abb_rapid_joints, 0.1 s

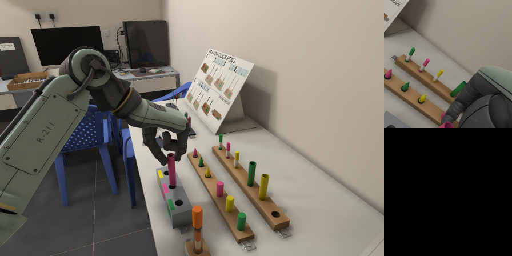R joints -69 7 115 -28 -91 37, 345 444 136, 7 3 -100, 92 39 8, 4, tips 20 39 148, 21 71 150, 8 54 75, -14 51 68. Torso joints 685. Camera 435 -18 450, -7 89 -45, 100 7 -2
MoveAbsJ [-68.9,7.4,115.5,-28.4,-91.1,37.1], vmax, fine, tool0;
g_MoveTo 3.9;
Set_thumb [19.8,39.5,148.4];
Set_index [21.2,71.3,150.1];
Set_middle [8.2,53.7,75.3];
Set_ring [-13.5,51.3,67.7];
Set_torso [685.4];

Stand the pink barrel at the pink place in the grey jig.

MoveAbsJ [-68.9,7.3,115.1,-28.4,-90.7,37.4], vmax, fine, tool0;
g_MoveTo 0.0;
Set_thumb [20.8,48.9,145.5];
Set_index [22.5,61.5,147.1];
Set_middle [8.1,53.5,75.4];
Set_ring [-13.5,50.9,67.9];
